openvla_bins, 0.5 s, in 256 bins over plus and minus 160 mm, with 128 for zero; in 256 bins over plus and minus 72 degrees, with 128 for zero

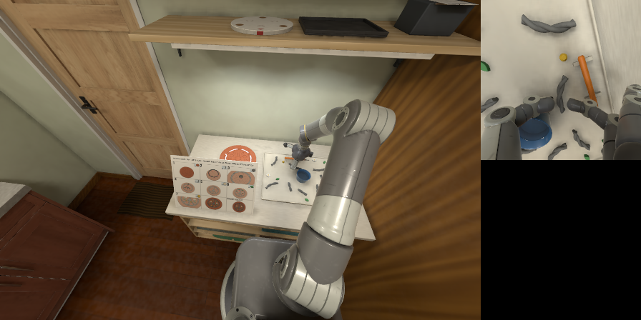R 347 25 1012, 5 57 82, 53 -71 47, 20, tips 0 -22 158, 30 119 162, 0 21 160, -30 125 157. Base. Camera 1703, 0 -63 -77

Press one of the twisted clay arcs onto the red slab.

126 140 146 128 128 129 33 128 128 128 128 125 130 128 128 128 128 128 128 128 128 128
